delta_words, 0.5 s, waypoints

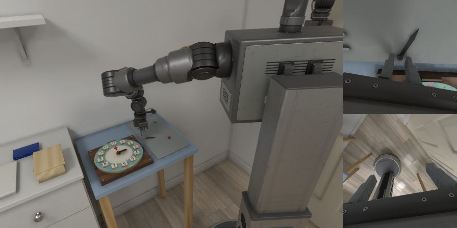R 701 268 1096, 0 100 0, 100 0 3, 110. L -195 725 1007, 0 100 0, 37 0 -93, 24. Camera 755, -2 50 86, 100 4 0

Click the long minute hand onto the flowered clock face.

R right 0 L left 1 down 10 close 24
